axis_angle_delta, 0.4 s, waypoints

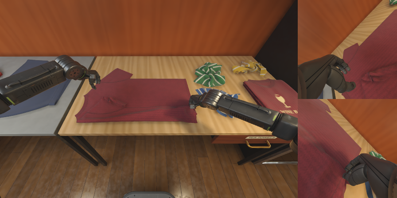R 571 -247 808, 0 0 -100, 99 11 0, 0, tips 13 38 102, 17 50 106, 2 49 105, -11 44 102, -24 45 92. L 625 280 932, 0 -1 -100, -100 10 0, 31, tips 12 -18 105, 18 -61 105, 3 -61 105, -10 -62 102, -24 -63 92. Base. Head 0 49. Camera 132 0 1381, 66 0 -75, 0 -100 0

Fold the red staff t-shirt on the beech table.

right position: 0.0 0.0 0.0; rotation: -0.39 0.92 -0.09 0.2; gripper: 1.2; thumb: -0.1 -1.2 0.2; index: 0.1 0.0 0.0; middle: 0.1 0.1 0.0; ring: 0.0 0.7 0.0; little: 0.1 0.7 0.0
left position: 0.0 0.0 0.0; rotation: -0.09 0.54 -0.83 0.2; gripper: 3.1; thumb: 0.0 0.0 0.0; index: 0.0 0.1 0.0; middle: 0.0 0.0 0.0; ring: 0.0 0.0 0.0; little: 0.0 0.0 0.0
base: 0.0 0.0 0.0
